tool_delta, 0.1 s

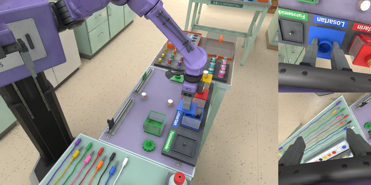R -315 294 368, 0 100 0, 76 0 65, 94. L 201 571 556, 2 100 -8, 41 6 91, 32. Base. Camera 704, 0 68 74, 100 0 0

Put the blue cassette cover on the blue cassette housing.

R500500500500500500500 L467508506501498499468 B500500500
